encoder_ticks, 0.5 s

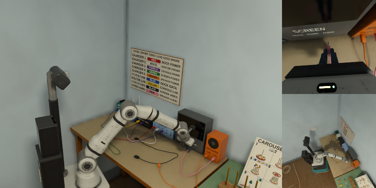R joints 17 33 86 24 39 -48, 726 -147 45, 46 12 -88, 26 -97 0, 11. Torso joints 282. Base. Camera -265 -1194 970, 46 81 -36, 87 -49 3
2244,2420,3030,2319,2492,1502,11,282,0,0,2048

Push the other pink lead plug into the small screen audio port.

2240,2436,3013,2317,2492,1505,0,282,0,0,2048
